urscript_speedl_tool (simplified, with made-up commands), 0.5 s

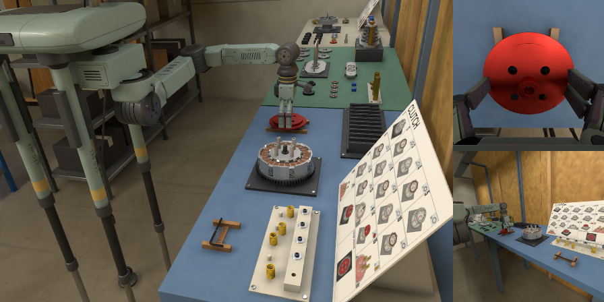R 182 571 1233, 0 100 0, -29 0 -96, 112. Base. Camera 605, -4 49 87, 100 8 0

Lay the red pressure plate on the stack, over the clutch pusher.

speedl(in_tool([0.019, 0.154, -0.105, 0.00, 0.00, 0.00]), a=5)
rq_move(38)
set_base([0.000, 0.000, 0.000])
